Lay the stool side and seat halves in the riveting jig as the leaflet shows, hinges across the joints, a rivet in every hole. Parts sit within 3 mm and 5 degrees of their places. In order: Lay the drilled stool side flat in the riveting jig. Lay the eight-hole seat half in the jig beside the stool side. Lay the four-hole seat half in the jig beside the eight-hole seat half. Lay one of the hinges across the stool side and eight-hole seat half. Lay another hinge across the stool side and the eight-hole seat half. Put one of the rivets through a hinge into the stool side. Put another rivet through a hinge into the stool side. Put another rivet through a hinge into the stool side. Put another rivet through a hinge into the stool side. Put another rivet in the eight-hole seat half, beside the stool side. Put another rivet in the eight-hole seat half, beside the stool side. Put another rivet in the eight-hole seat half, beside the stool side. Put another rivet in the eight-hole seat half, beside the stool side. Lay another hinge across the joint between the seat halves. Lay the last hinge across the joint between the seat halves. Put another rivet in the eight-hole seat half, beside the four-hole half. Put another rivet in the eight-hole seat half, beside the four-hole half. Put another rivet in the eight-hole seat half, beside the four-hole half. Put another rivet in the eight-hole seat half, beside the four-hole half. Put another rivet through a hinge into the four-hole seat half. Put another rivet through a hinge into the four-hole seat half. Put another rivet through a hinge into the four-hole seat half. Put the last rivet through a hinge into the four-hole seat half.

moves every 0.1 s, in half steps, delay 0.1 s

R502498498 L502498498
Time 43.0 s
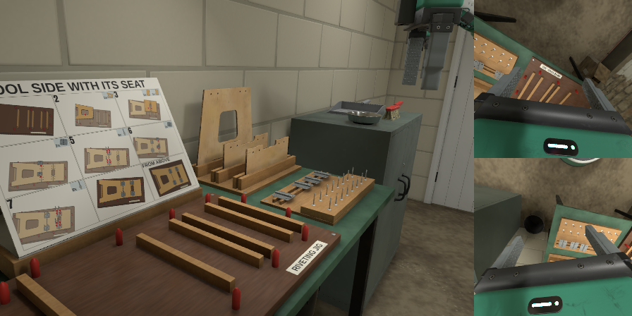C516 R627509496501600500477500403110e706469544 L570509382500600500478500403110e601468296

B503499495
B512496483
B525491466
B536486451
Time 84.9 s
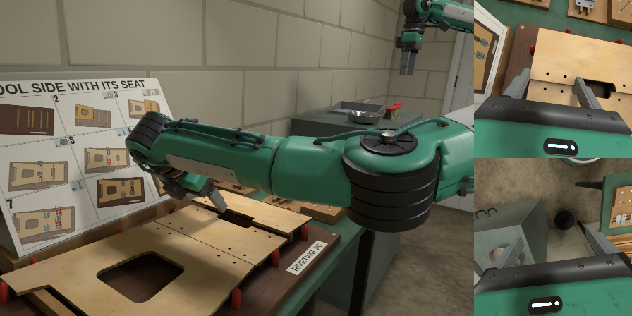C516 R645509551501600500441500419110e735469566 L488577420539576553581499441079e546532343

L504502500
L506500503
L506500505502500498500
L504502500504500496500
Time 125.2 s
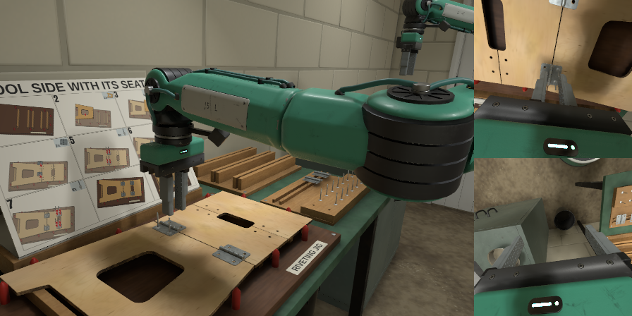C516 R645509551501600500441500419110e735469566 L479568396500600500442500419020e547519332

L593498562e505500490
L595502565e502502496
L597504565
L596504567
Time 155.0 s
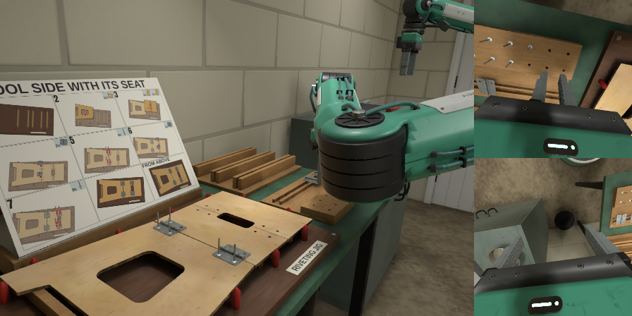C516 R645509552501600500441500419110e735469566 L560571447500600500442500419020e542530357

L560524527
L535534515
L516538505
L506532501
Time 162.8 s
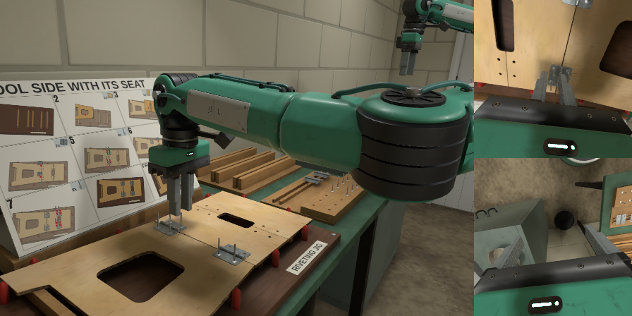C516 R645509551501600500441500419110e735469566 L479569399500600500442500419020e547520334

L583486562
L590496568e500502502
L592502570
L594502571
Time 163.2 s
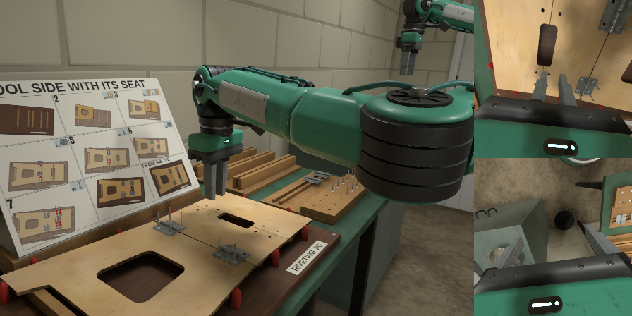C516 R645509551501600500441500419110e735469566 L497568412499600499442499419020e547520334

L594502569
L592502568
L592502568
L592502568e486510541
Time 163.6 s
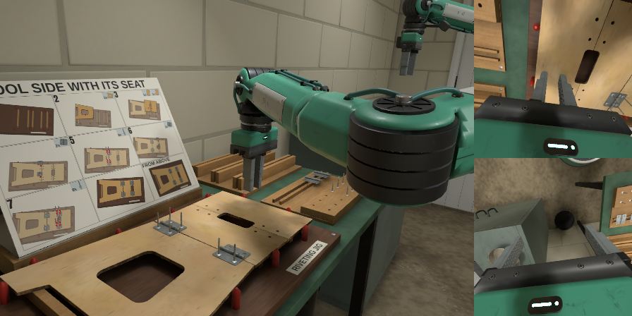C516 R645509552501600500441500419110e735469566 L516569427499600499442499419020e545523339

L592502568e486510545
L592502568e485512555
L592502568
L590502568
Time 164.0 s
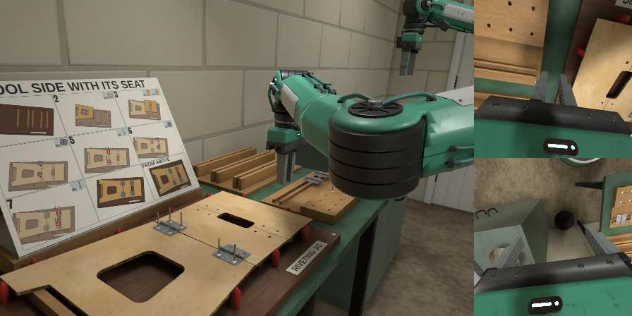C516 R645509552501600500441500419110e735469566 L535569441499600500442499419020e542526350

L592502566
L592502566
L591502566
L587504564
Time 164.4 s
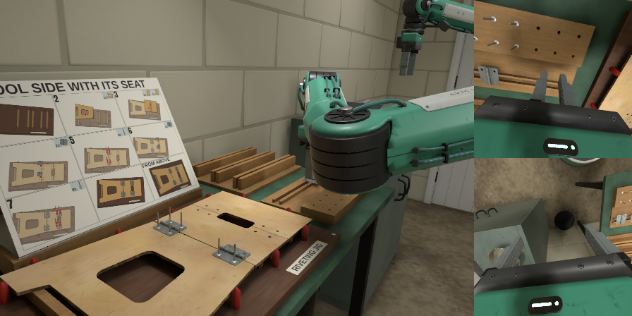C516 R645509552501600500441500419110e735469566 L554570456499600499442499419020e541530365

L572514553e500516566
L553524539e504516551
L532534521e505518529
L515538507
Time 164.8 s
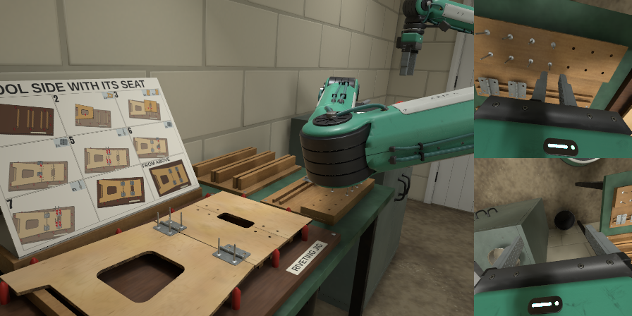C516 R645509552501600500442500419110e735469566 L566575465499600499442499419020e541533377

L504532500
L500520498
L500510498
hold
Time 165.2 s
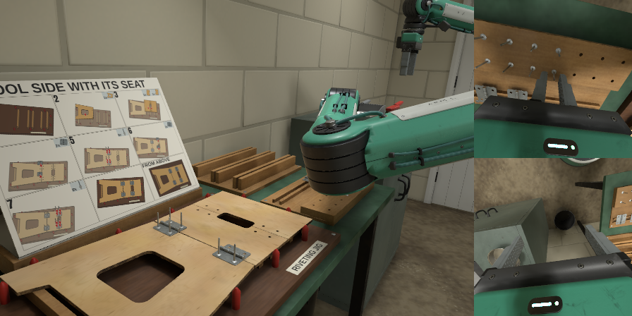C516 R645509552501600500441500419110e735469566 L567580465500600500442500419020e542536376

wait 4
L498498496
L499498494
L500498496
hold
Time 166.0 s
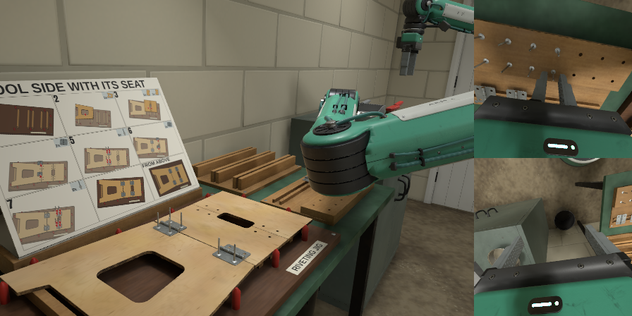C516 R645509552501600500441500419110e735469566 L566580465500600500442500419020e542536376

hold
L500498498500500500480
hold
hold
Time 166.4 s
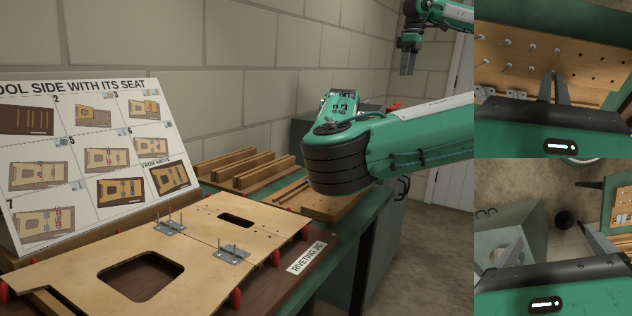C516 R645509552501600500441500419110e735469566 L566580465500600500442500419001e542536376

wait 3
L502490498
L502482498
L500470498
L497460492
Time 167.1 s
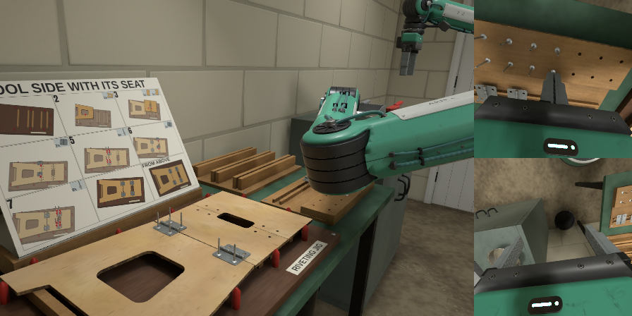C516 R645509552501600500441500419110e735469566 L566578465500600500442499419001e542535376

L479454470
L459454442
L443466423
L436482412
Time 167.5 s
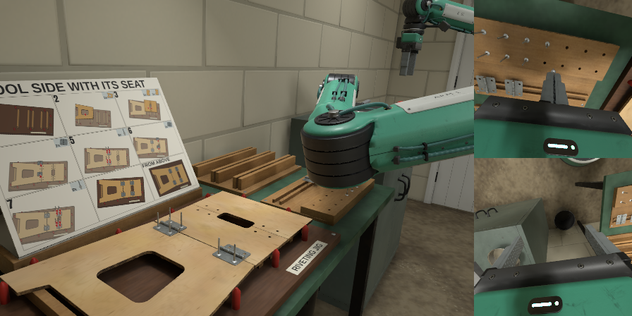C516 R645509552501600499441500419110e735469566 L560569457500600500442500419001e541530365

L432494410
L432498410e517480403
L432500412e520478407
L432500412e524478412
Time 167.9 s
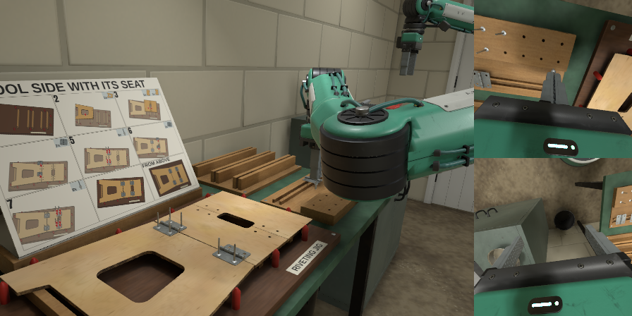C516 R645509552501600500441500419110e735469566 L546568439500600500442500419001e544525344

L434500412500500500500e528480416
L434498410e529478424
L434500412
L432500412
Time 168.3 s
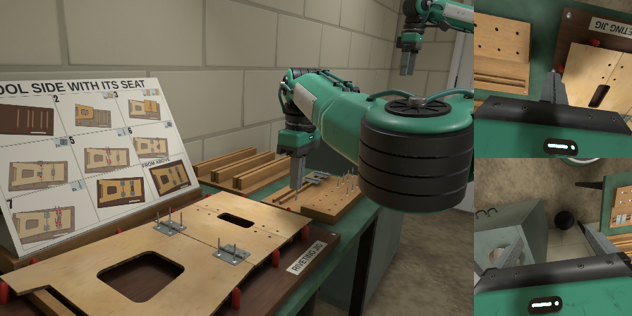C516 R645509552501600500441500419110e735469566 L532568420500600500442500419001e550521327

L434498412
L432498410
L434500412
L433500414
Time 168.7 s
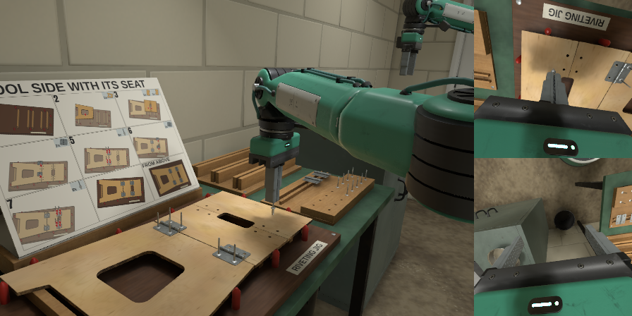C516 R645509551501600500441500419110e735469566 L517568402500600500442500419001e557517316

L435498416
L441498420
L452498435
L466498453
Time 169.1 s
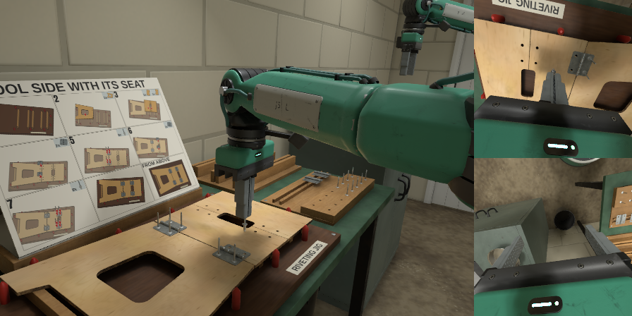C516 R645509551501600500441500419110e735469566 L504568385500600500442500419001e561515311

L482498474
L495498490
hold
hold
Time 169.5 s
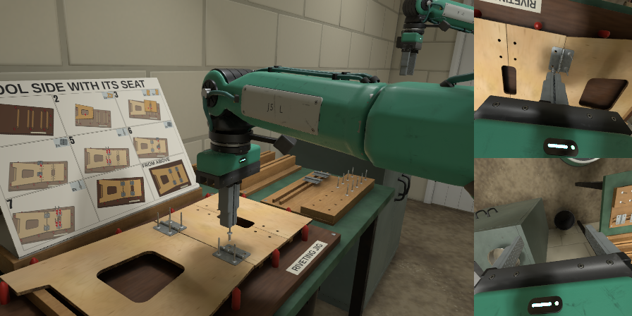C516 R645509551501600500441500419110e735469566 L500568380500600500442500419001e561515310

hold
hold
L504498502
L504498504
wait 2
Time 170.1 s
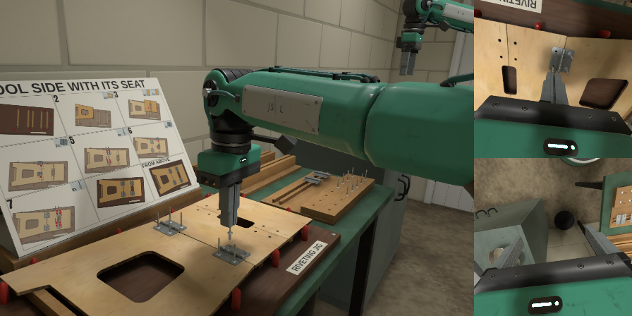C516 R645509551501600500441500419110e735469566 L500568380500600500442500419001e561515310

hold
L502506498500500500509
L502514498
L502516498
L502514498500500500509
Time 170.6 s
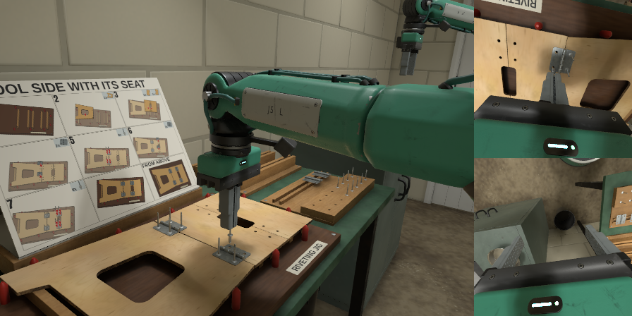C516 R645509551501600500441500419110e735469566 L500571380500600500442500419002e561515310

L502512498500500500509
L502512498500500500509
L502512498500500500509
L502512498
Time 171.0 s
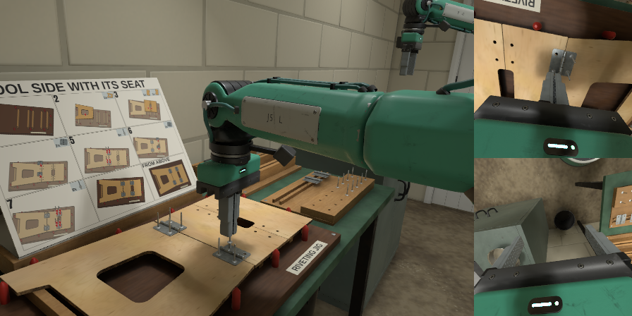C516 R645509551501600500441500419110e735469566 L500574380500600500442500419002e561516310

L502506498500500502509
hold
L502498500
hold
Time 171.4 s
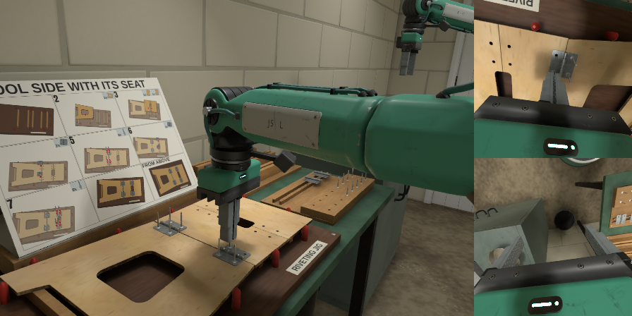C516 R645509551501600500441500419110e735469566 L500575380500600500442500419002e561516310

L502498500500500500514
hold
hold
hold
L502478500
